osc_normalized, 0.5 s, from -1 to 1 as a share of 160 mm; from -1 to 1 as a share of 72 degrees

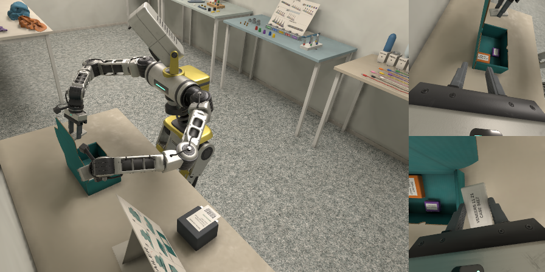R 475 -195 125, 22 6 -97, 23 -97 -1, 49. L 554 181 210, -1 -76 -64, -100 1 0, 40. Base. Camera 829 1091 1030, -55 -59 -58, -76 64 7

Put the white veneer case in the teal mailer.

[0.079, 0.628, -0.049, -0.019, 0.036, -0.173, 0.17, 0.000, 0.000, 0.000, 0.000, 0.000, 0.000, 0.28, 0.000, 0.000, 0.000]
